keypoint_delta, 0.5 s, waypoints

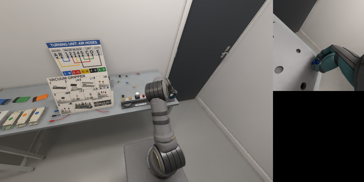R 316 635 534, 0 100 0, 99 0 14, 14, tips 13 25 105, 18 52 106, 3 51 105. Base. Camera 1518, 0 72 69, 100 0 0

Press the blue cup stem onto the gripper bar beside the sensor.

R501482500513499502486499498t501512496i500494498m501496498
